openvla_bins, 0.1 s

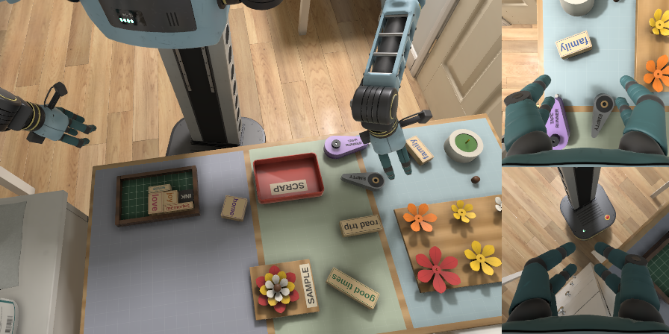R -417 -92 883, 29 9 95, 81 51 -30, 26, tips 19 -21 131, 19 21 131, -19 21 131, -19 -21 131. L 328 -38 831, 46 34 82, 12 89 -44, 97, tips 19 56 131, 19 -56 131, -19 -57 131, -19 57 131. Base. Camera 825, -5 -44 -90

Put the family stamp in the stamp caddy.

128 128 128 128 128 128 59 128 128 128 128 128 128 128 128 128 128 128 128 144 123 132 127 121 117 222 128 128 128 128 128 128 128 128 128 128 128 128 128 128 128
